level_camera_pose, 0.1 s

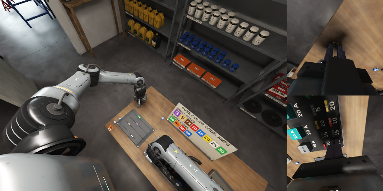R 56 831 33, 0 100 0, -72 0 -70, 4. L -25 879 418, 0 100 0, 96 0 -28, 18. Base. Camera 892, 0 88 48, 100 0 0
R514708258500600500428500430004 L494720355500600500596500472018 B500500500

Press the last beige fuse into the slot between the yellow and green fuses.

R514708258500600500428500430000 L494718354500600500596500472009
